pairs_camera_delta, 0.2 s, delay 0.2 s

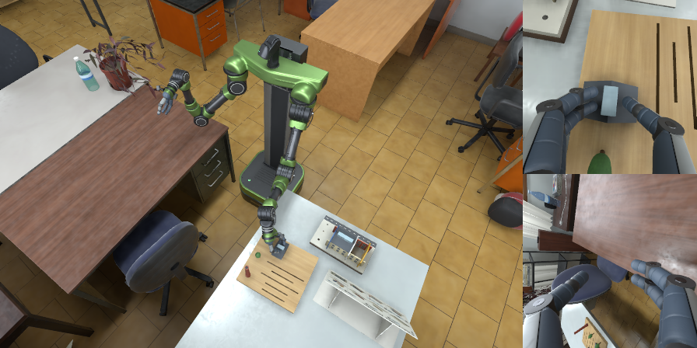R -573 -360 1716, -45 84 29, 11 -27 96, 60, tips 0 -39 145, 12 38 146, -12 38 146. L 102 398 1623, 49 65 58, -46 76 -45, 34, tips 0 26 146, 12 -25 146, -12 -25 146. Base. Camera 2386, -1 -55 -84

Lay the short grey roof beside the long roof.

R: position x=+0 y=+0 z=+0 grip=+1 thumb thumb_x=+0 thumb_y=+0 thumb_z=+0 index index_x=+0 index_y=+0 index_z=+0 middle middle_x=+0 middle_y=+0 middle_z=+0 | L: position x=+1 y=+2 z=+3 rotation rx=-0.1 ry=+0.0 rz=+0.0 grip=-6 thumb thumb_x=+0 thumb_y=-5 thumb_z=+0 index index_x=+0 index_y=+5 index_z=+0 middle middle_x=+0 middle_y=+4 middle_z=+0 | base forward=+0 left=+0 turn_left=+0.0
